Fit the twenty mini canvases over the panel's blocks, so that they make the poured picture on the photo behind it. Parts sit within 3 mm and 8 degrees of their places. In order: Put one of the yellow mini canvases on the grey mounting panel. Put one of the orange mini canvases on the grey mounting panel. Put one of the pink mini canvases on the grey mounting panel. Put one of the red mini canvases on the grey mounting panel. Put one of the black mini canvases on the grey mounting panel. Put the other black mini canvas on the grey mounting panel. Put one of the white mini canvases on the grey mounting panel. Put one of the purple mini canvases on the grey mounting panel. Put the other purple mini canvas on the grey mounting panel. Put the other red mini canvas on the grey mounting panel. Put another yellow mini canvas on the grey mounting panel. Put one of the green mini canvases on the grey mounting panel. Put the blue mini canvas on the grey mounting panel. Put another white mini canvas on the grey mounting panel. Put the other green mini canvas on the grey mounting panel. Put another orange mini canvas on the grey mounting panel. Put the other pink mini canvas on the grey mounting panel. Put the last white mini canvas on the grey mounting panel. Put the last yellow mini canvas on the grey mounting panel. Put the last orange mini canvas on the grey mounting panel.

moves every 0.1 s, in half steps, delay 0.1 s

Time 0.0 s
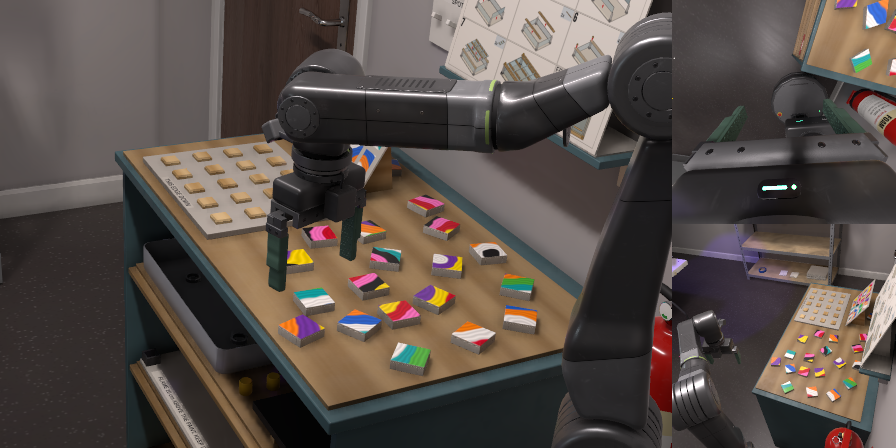C526 R500656540500600500570500572110e579573498

hold
B500503498
B501509492
B503519483
B504529474
B505537467
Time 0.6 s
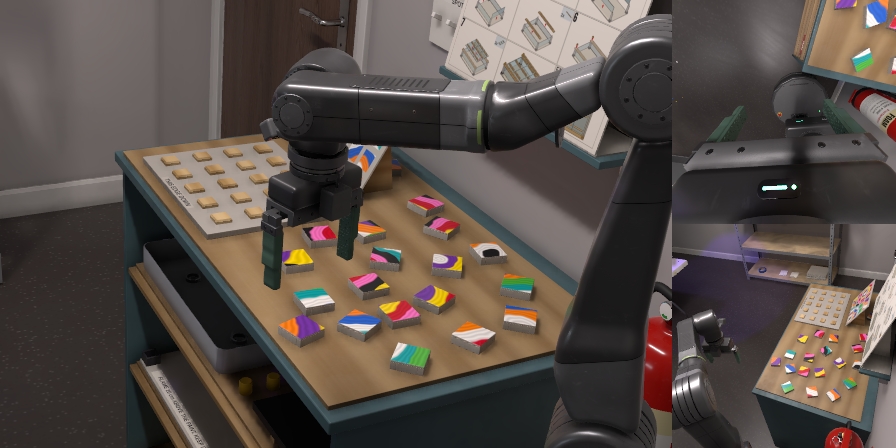C526 R498656540500600500572500569110e576573496

B506544460
R498500499 B508551454
R498500499 B509557449
B510561445
B511564442
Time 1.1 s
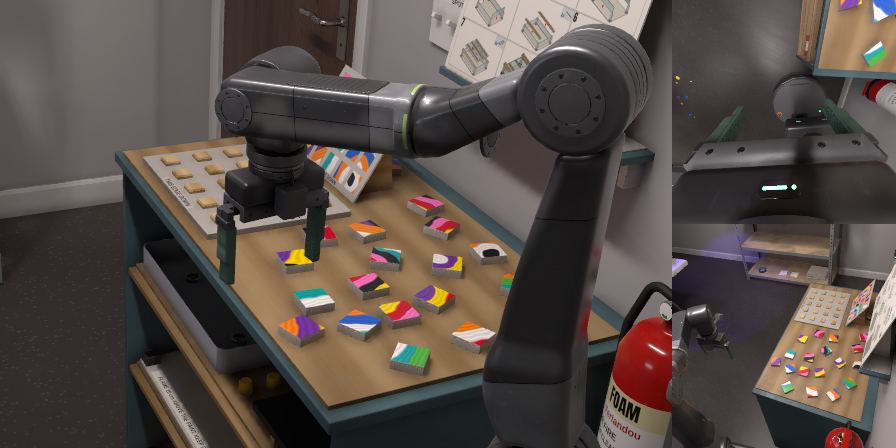C526 R485656540500600500583500556110e556573484

B512566440
B512567439
B511566440
B510563442
B510560445
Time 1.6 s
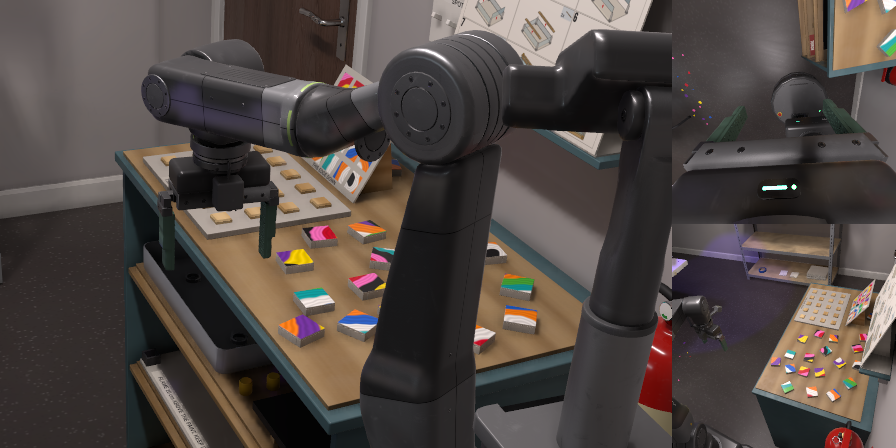C526 R469656543500600500594500535110e526573473

B509556449
B508551455
B507544461
B505536467
B504527475
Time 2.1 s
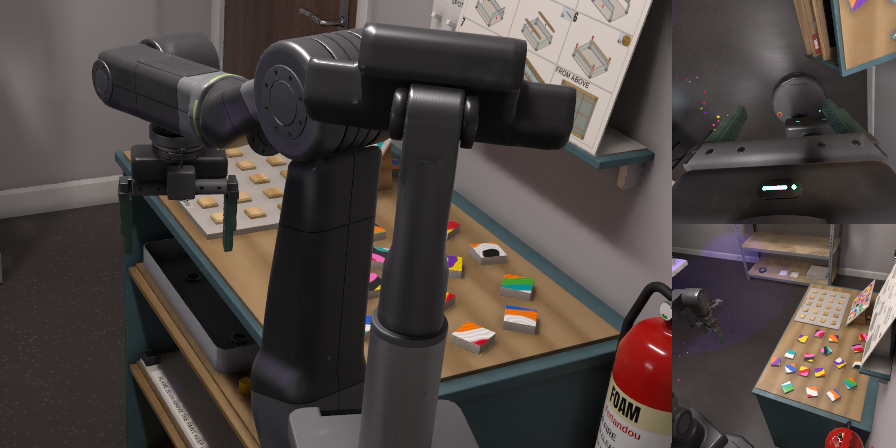C526 R457656549500600500598500518110e500573470

B502518483
B501509492
B501503497
B502504497
B505508493
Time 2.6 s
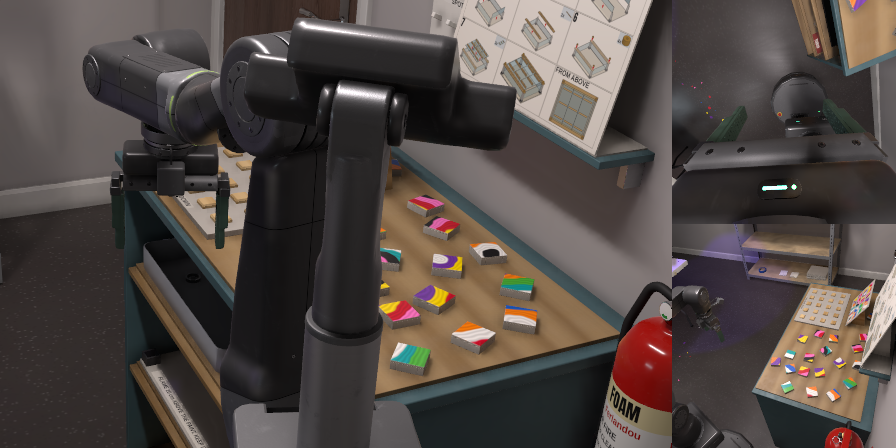C526 R455656551500600500599500514110e492573469

B507513489
B510518486
B512522483
B514525479
B516529476
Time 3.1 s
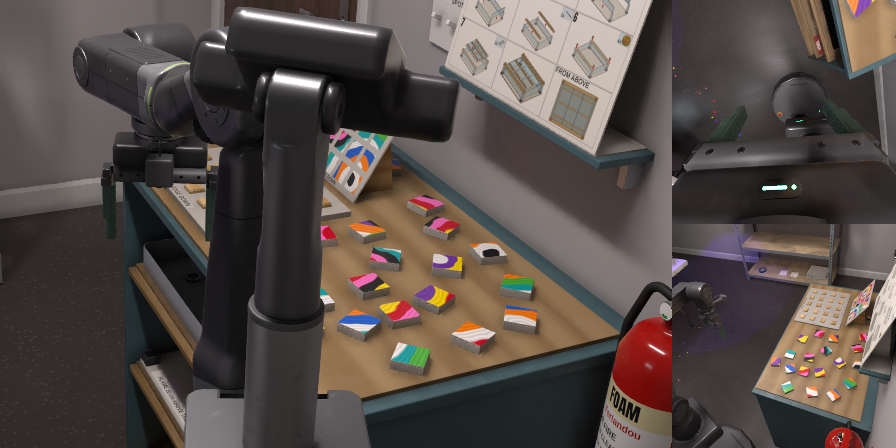C526 R451656557500600500600500509110e484573473

B519532473
B521536470
B523539467
B525543464
B527546462
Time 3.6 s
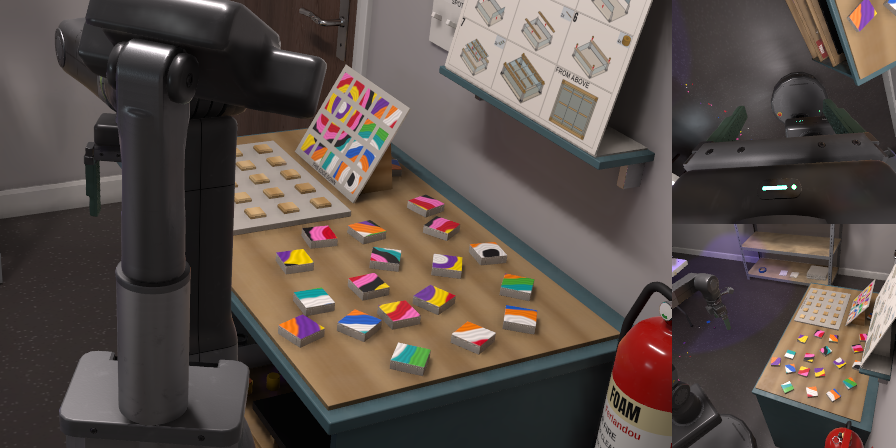C526 R443656570500600500600500497110e467573483

B529548459
B530550457
B532553455
B533555454
B534557452
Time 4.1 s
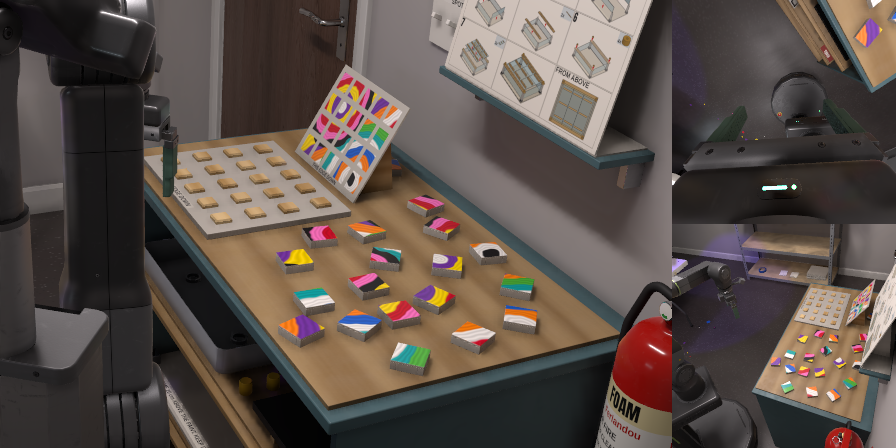C526 R434656592500600500598500481110e444573501

B535559450
B537560449
B537561449
B538561448
B538562447
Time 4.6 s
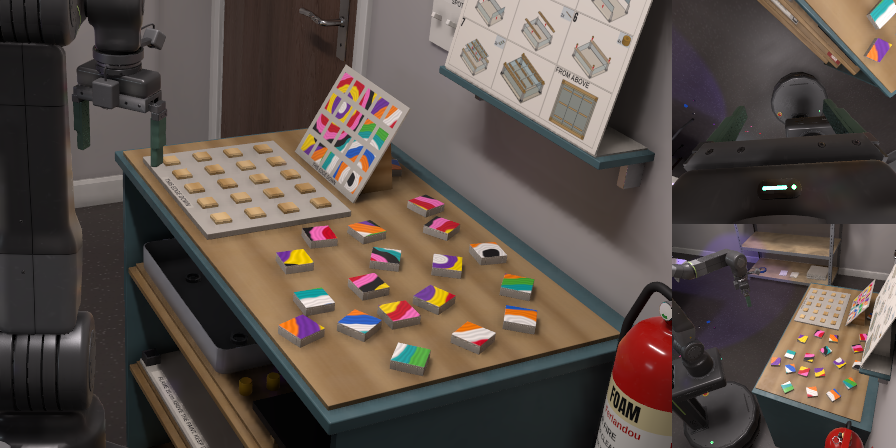C526 R427656621500600500592500460110e417573533

B538563447
B538563447
B538562447
B538561447
B537561448
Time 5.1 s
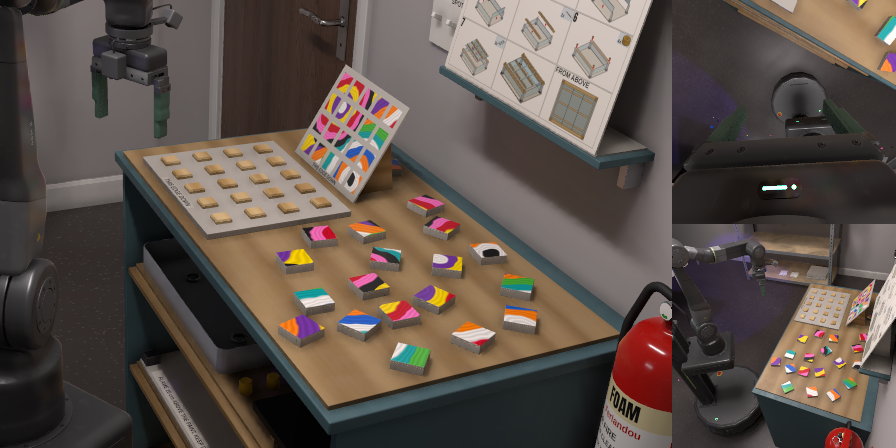C526 R428656650500600500582500442110e399573566

B536560449
B535559451
B535557452
B534555453
B532553455
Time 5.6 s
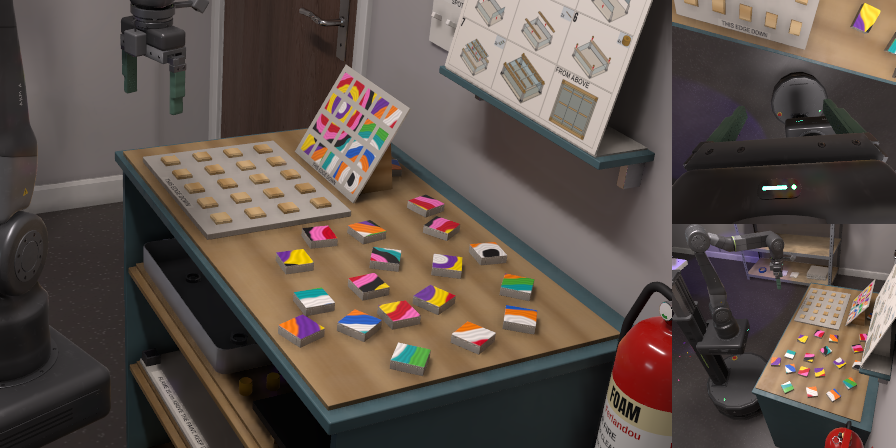C526 R432656674500600500570500429110e390573593

B530551457
B528548459
B527545462
B525543465
B523540467
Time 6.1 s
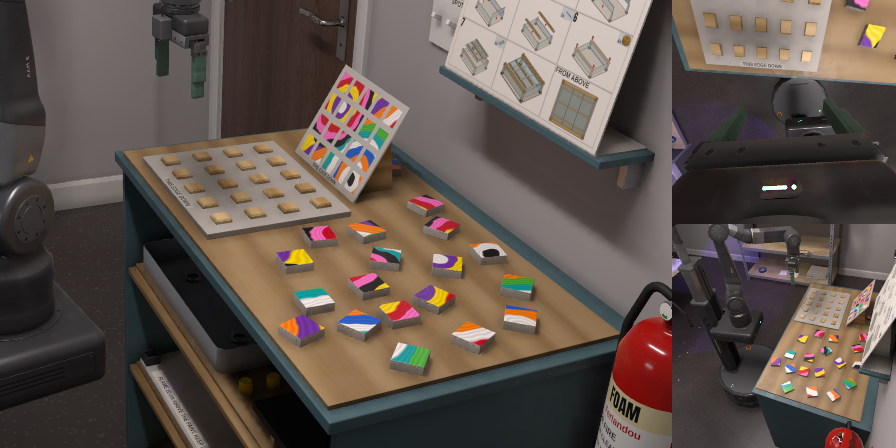C526 R441656695500600500558500419110e386573622

B521536469
B519532473
B516529476
B514525479
B512521482
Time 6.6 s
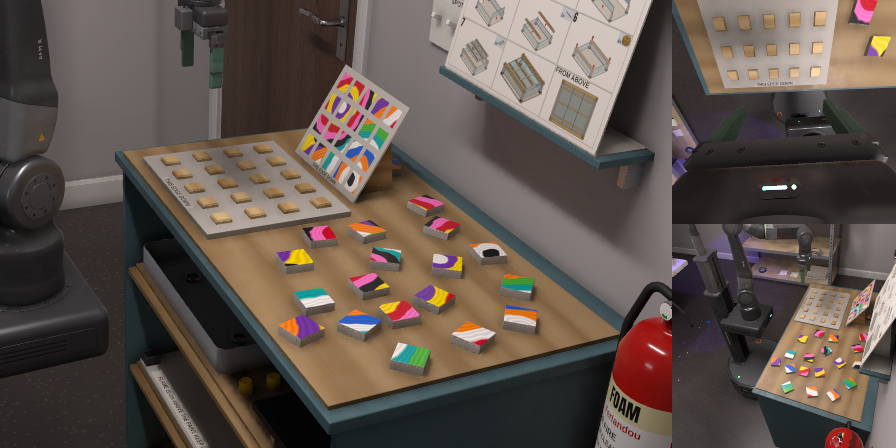C526 R448656709500600500548500413110e386573646

B510517486
B507513489
B505509493
B503505496
hold
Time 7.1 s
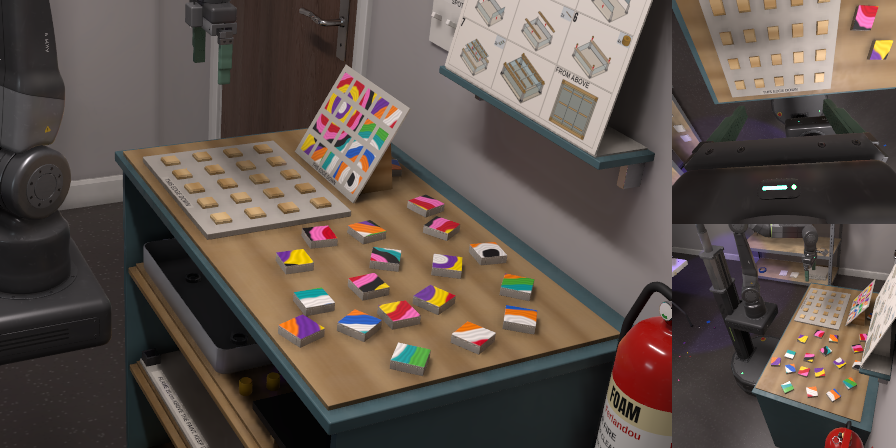C526 R451656714500600500545500411110e386573652

hold
hold
hold
hold
B504501500
B514502501
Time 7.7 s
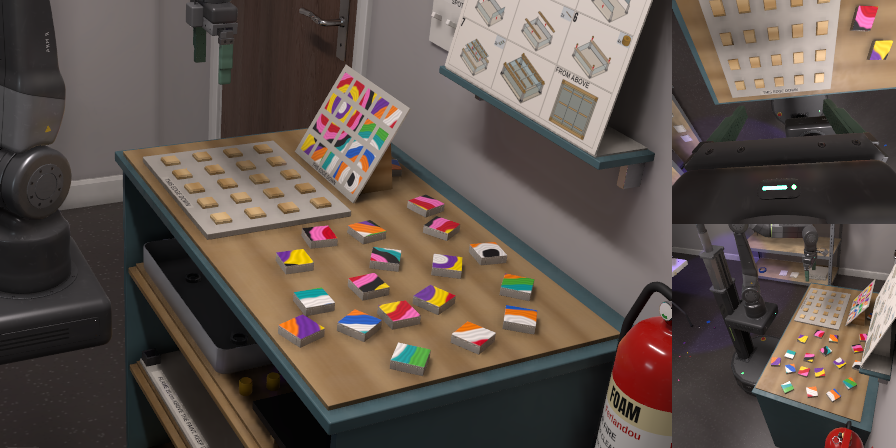C526 R451656714500600500545500411110e386573652

B524503501
B524503501
B513502501
hold
hold
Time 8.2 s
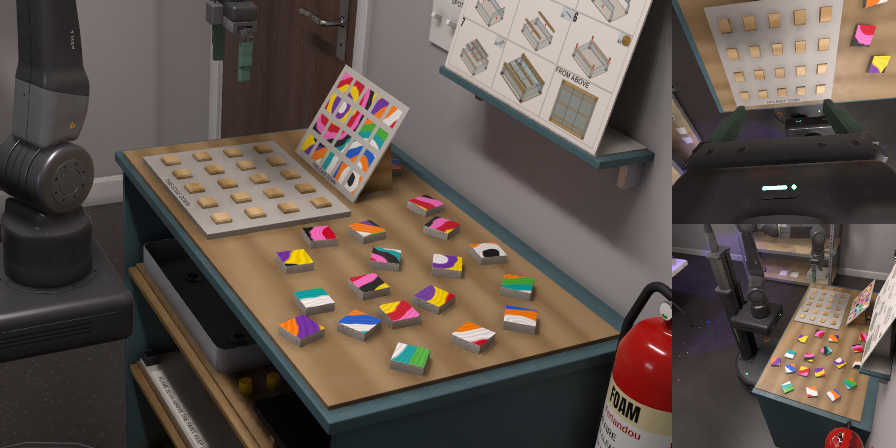C526 R460657720500600500545500411110e394573658

hold
hold
hold
hold
hold
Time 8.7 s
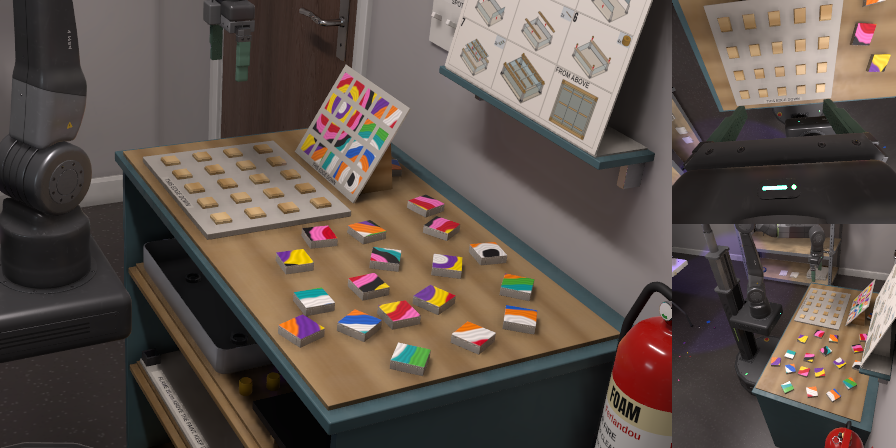C526 R458656719500600500545500411110e394573658

R506514485500500500460
R517528470500500500460
R524538456500500500460
R528546447
R534556436500502500471
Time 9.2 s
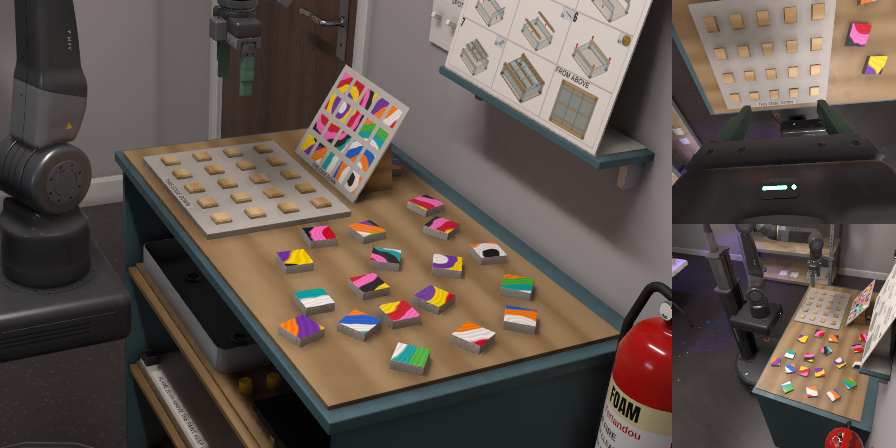C526 R462663712500600500546500411083e394573658

R541560427
R544562422498502499500
R543562419499504497500
R544560417
R544558417500504500500
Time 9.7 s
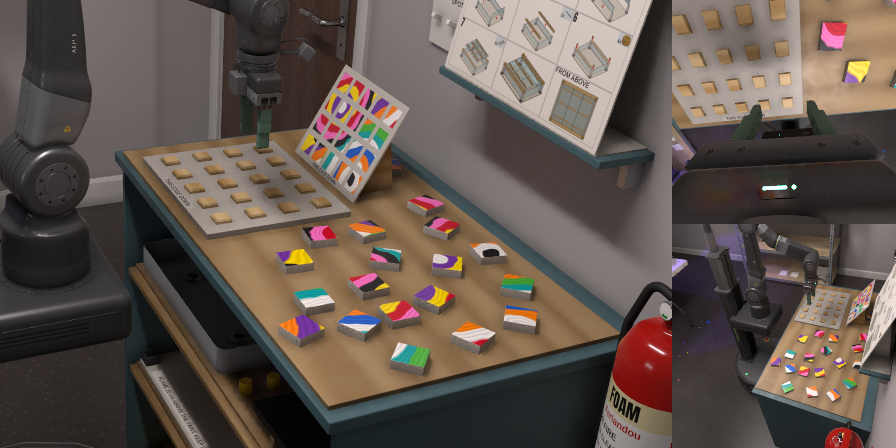C526 R473680691500600500543500410064e400574660

R546558418
R547558416498504499500
R546556418
R544554422499504497500
R540548429
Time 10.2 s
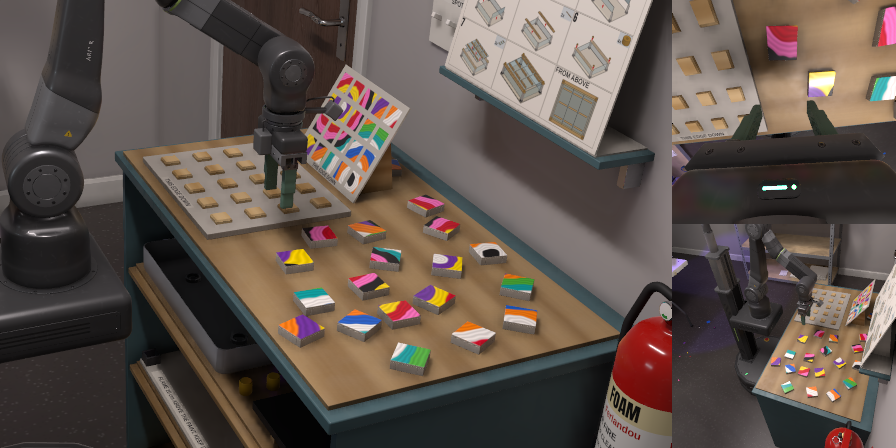C526 R487698666500600501540501408064e418577661

R534542439498502499500
R527534451498502499500
R521526463
R509514480
R501504494
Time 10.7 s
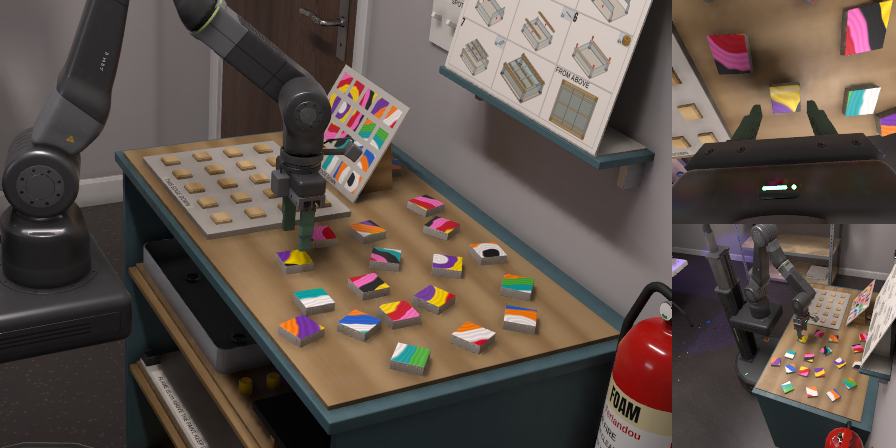C526 R494706654500600500539500408064e429581660

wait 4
R497498501
hold
hold
hold
R497522501
R495546502
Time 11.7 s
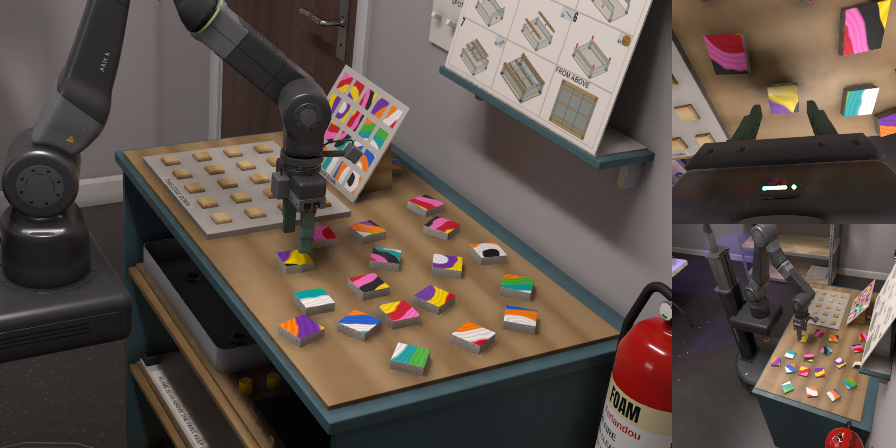C526 R494706654500600500539500408064e430581660

R497548501
R500534500500500500476
R498520499
R497508501
hold
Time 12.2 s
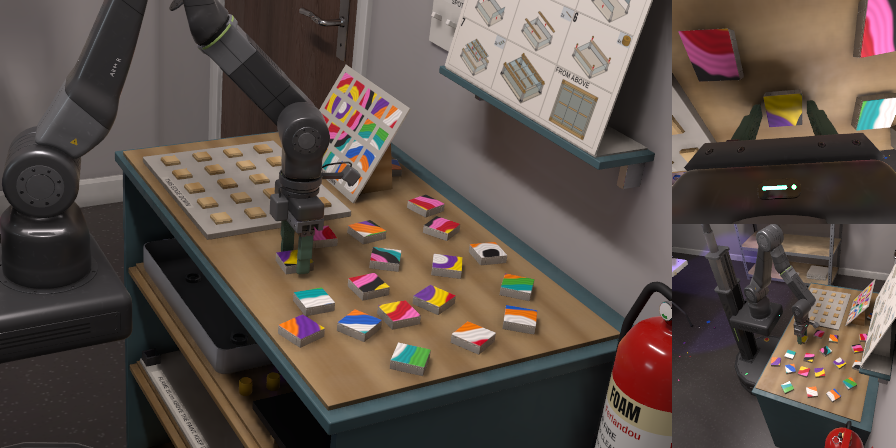C526 R493717654500600500539500408064e438585661

hold
hold
hold
hold
R498476499
R495452504500498500500
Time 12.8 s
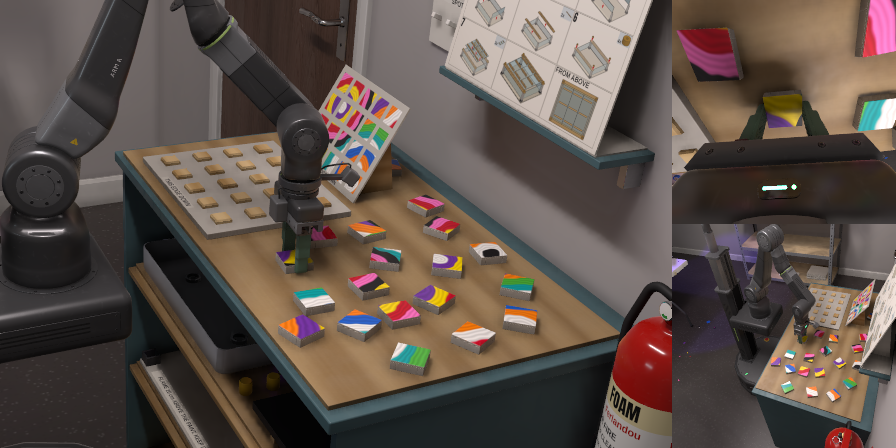C526 R493717654500600500539500408049e438585661

R480446523500490500500
R465452547500478500500
R450464568500464500500
R439476585500454500500
R433484591502450501500
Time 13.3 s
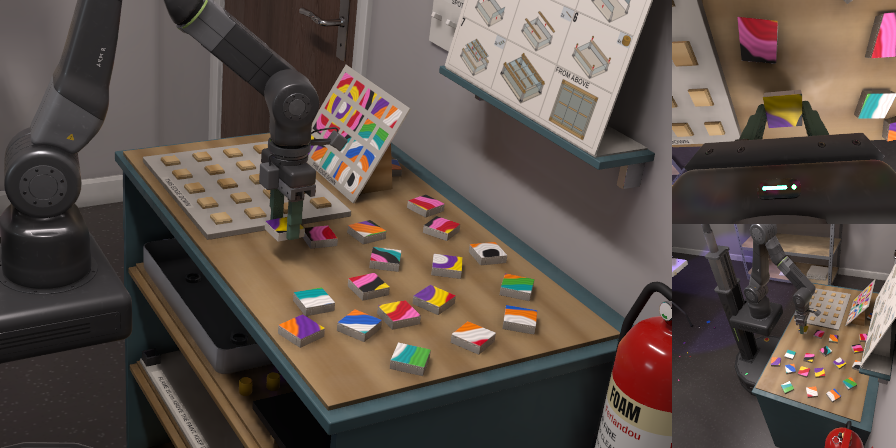C526 R487705664500600500553500415049e423579662

R432488593502448501500
R432492593502448501500
R432494593502448501500
R432496593502448501500
R432498593502448501500
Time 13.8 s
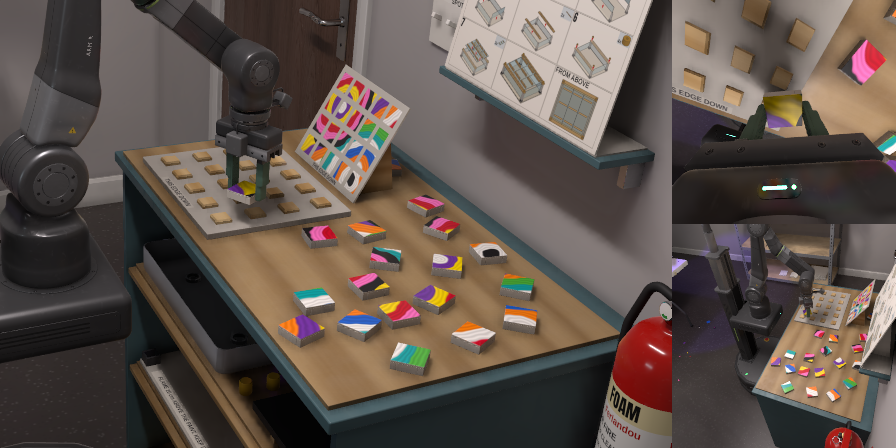C526 R469702689500600500587500451049e409576667

R432500593502448501500
R434500594502448501500
R434502594502448501500
R432504593500448500500
R432506593500450500500
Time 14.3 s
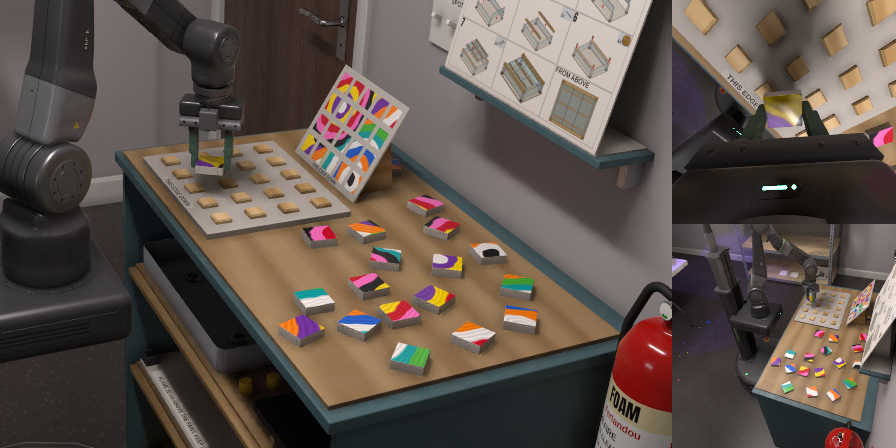C526 R450702715500600500600500498049e403576672

R435508592501452503500
R440510586501458503500
R449512575502466501500
R458514559502476501500
R468514544502484501500
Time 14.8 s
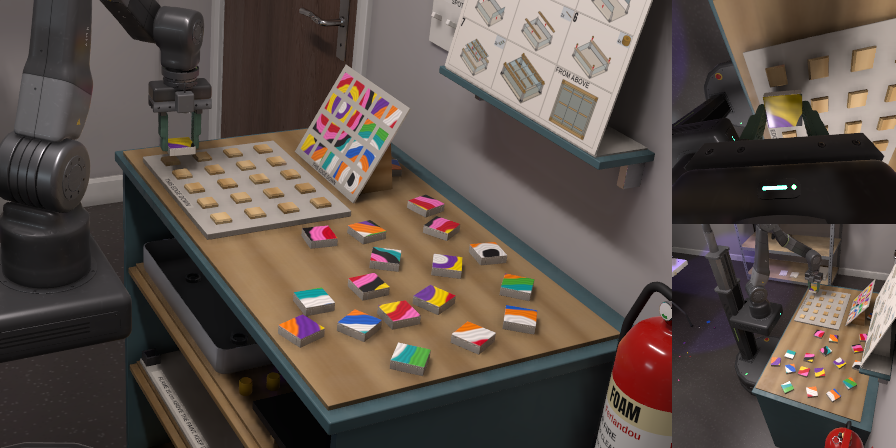C526 R432704740500600500591500541049e399579687

R484508525
hold
hold
hold
hold
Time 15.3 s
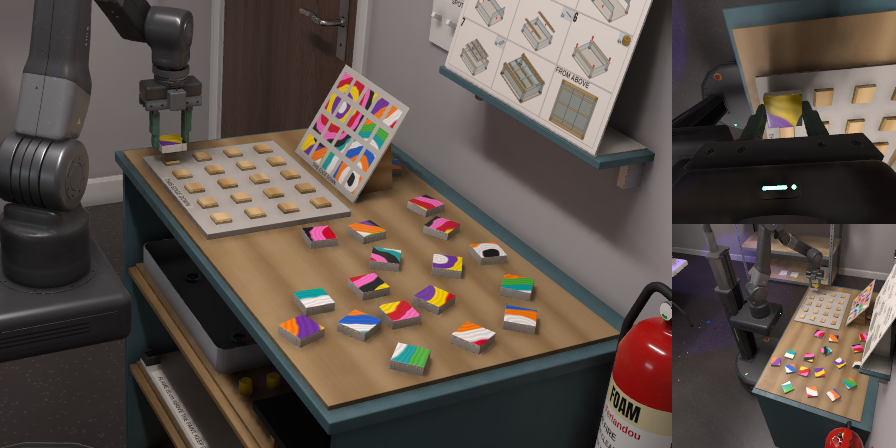C526 R429706745500600500589500546049e399580689

hold
R500500496
hold
R502498497
hold
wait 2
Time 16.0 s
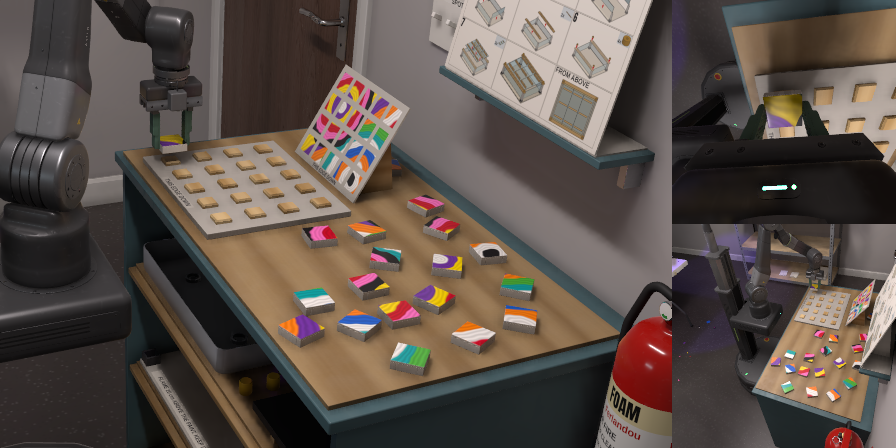C526 R429706745500600500589500546049e399580689

R501514498
R501528498
R501530498
R499524497
R499516497
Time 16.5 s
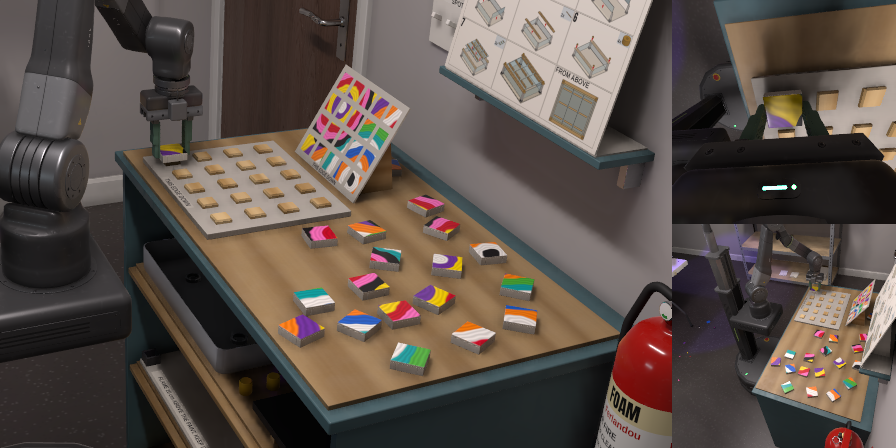C526 R430712745500600500589500546049e400581693

R499512497500498500510
R501506498500498500507
R501502498500500500500
hold
hold
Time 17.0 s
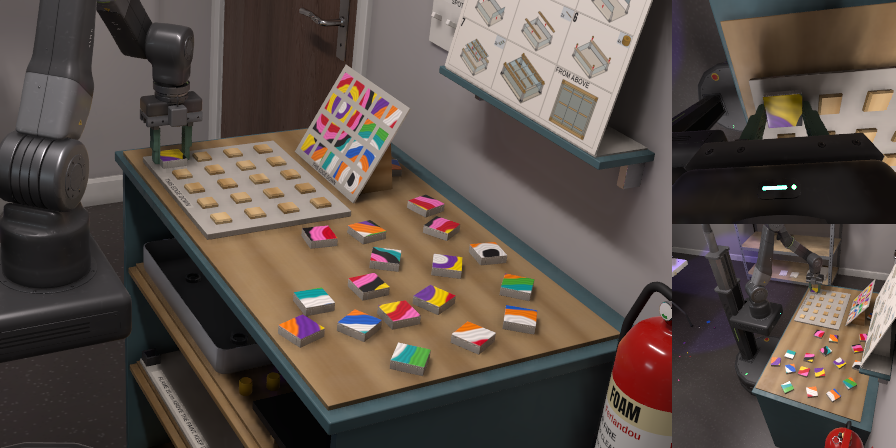C526 R429714745500600500589500546056e401582695

hold
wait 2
R499476497
R503454495
R522448485
R546454471500500500508
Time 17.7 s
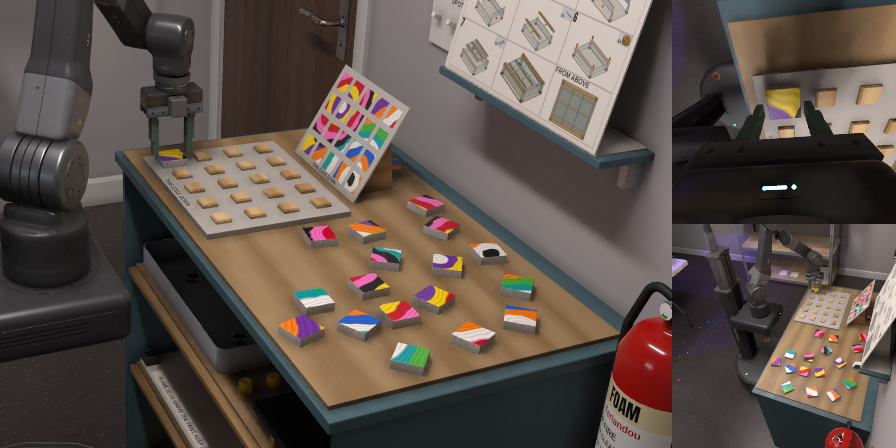C526 R430708744500600500589500546056e400581691

R571466455500498500500
R589480444500496500500
R598488440500496500500
R599492439
R600496437498496499500
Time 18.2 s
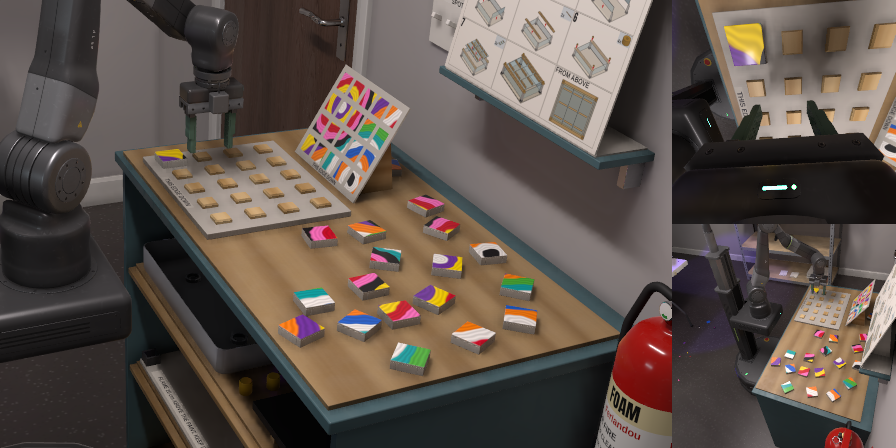C526 R452701730499600500588500548064e405578682

R600498437
R602500438499496497500
R602502438501496498500
R601504435500496500500
R601504435
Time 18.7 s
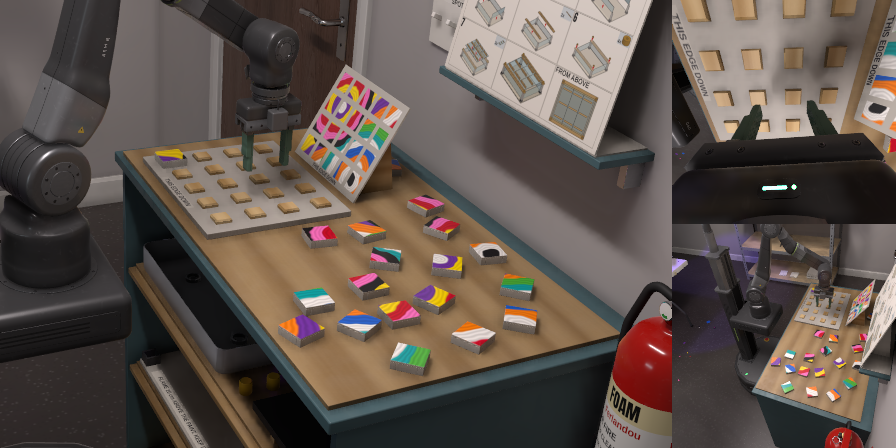C526 R480701713499600501586500551064e418580679

R602506438499496497500
R599508439
R599510439498498499500
R596512439498496499500
R586512445
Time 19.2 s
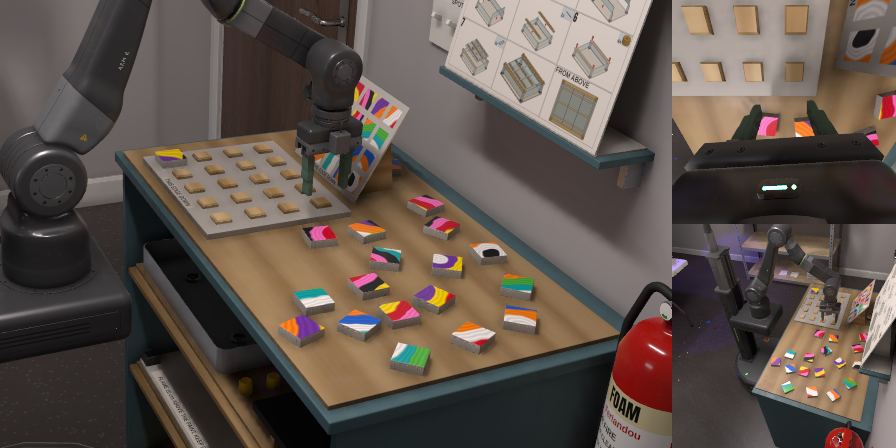C526 R510703694499600500584501554064e439588677

R574512454
R557514463501498498500
R541514472
R522508485
hold
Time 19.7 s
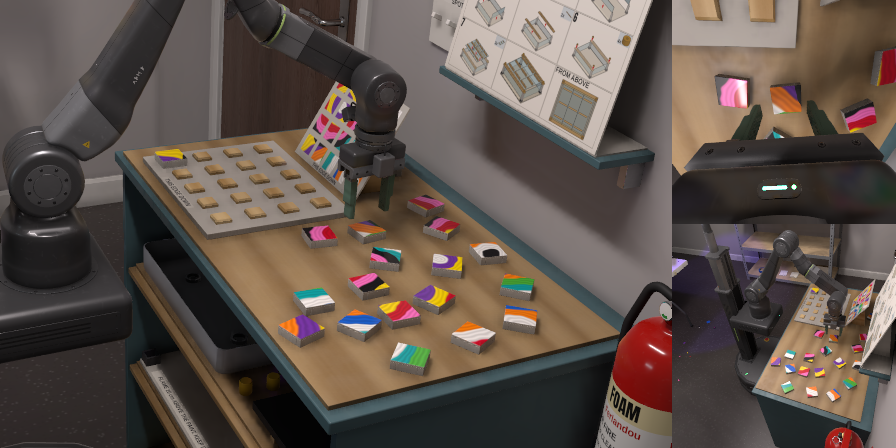C526 R524707685499600501583500555064e449593675

hold
hold
hold
R497498501
R496498503
R496498503
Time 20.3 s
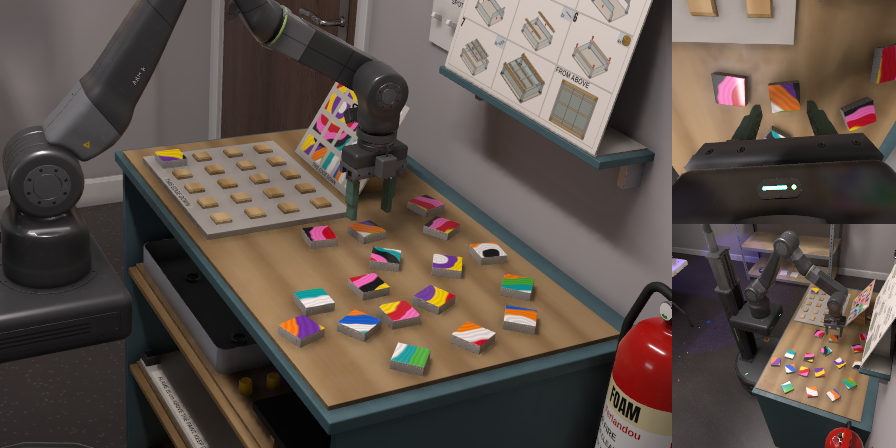C526 R525707685500600501583500555064e450594675

hold
hold
R499522502
R500546504
R499548502
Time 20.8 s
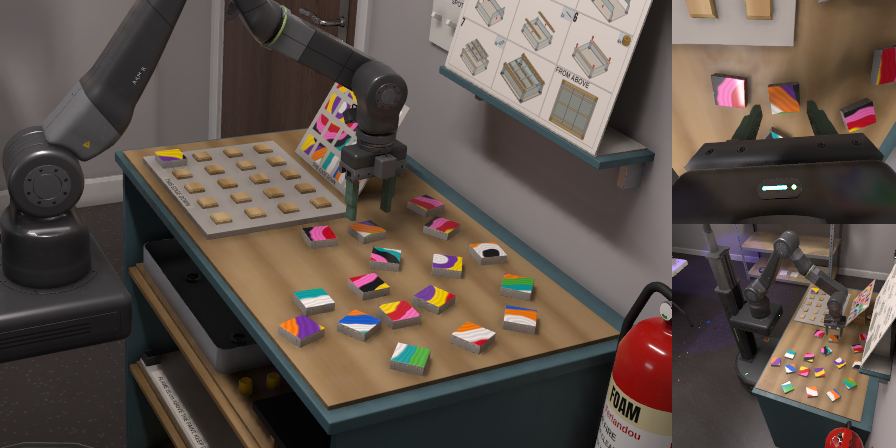C526 R524709685500600501583500555064e451595675

R498534499498500499476
R498518499
hold
R498500499
hold
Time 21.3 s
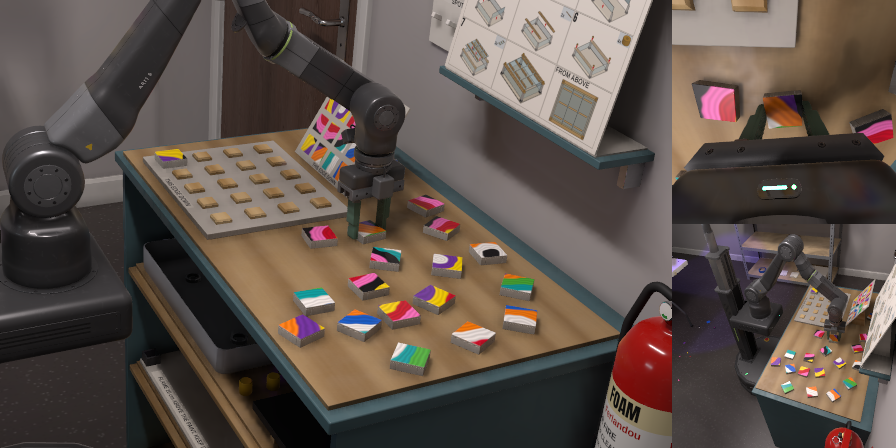C526 R525717686500600500583500555049e455598677

hold
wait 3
R497478501
R495454502
R475446511
R452450524
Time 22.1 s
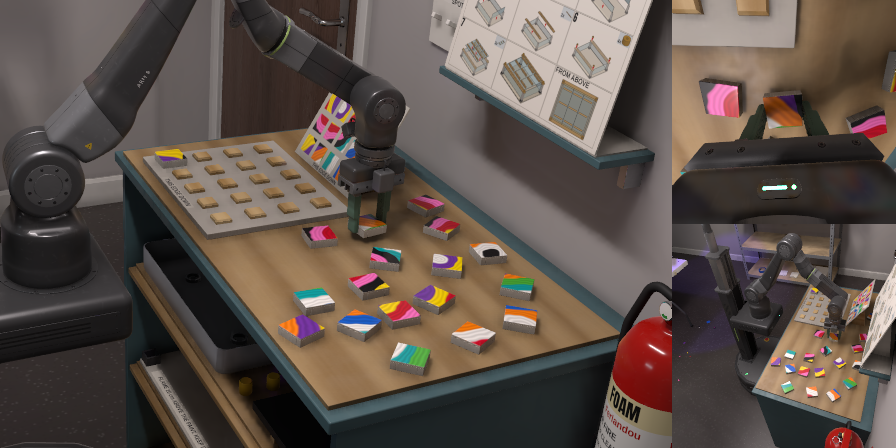C526 R524712686500600500583500555049e452596676

R424462538500502500500
R406474546502504501500
R396482550502504501500
R395486551500504500500
R394492553499504502500
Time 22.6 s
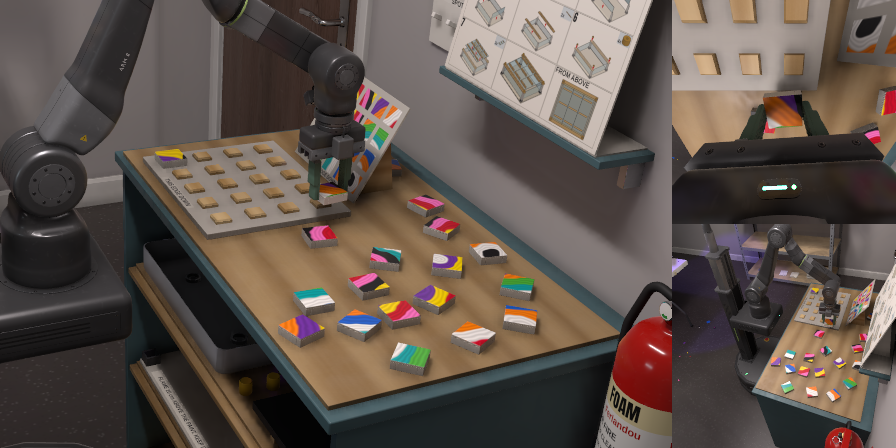C526 R504703696501600500585499553049e434586677

R393494552501504503500
R394496550502504501500
R394498550500504500500
R395502551499504502500
R395502551502504501500
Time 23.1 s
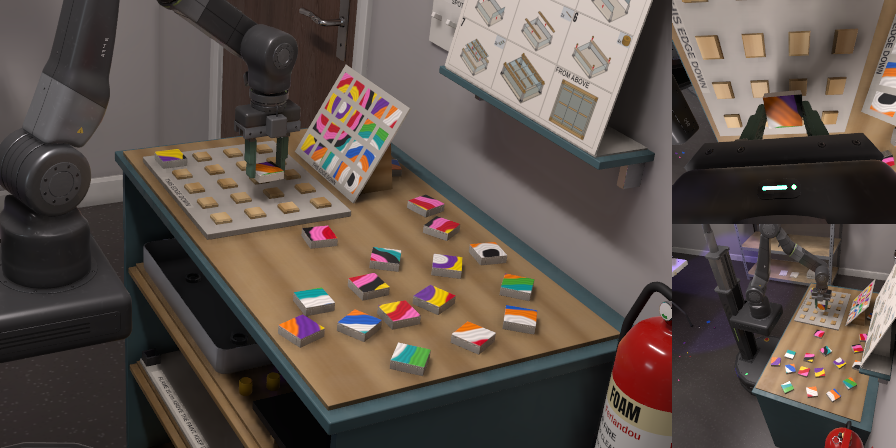C526 R474702711501600500587500550049e416579678

R395504551502504501500
R399508549502504501500
R411510544
R421512538501502503500
R438514532
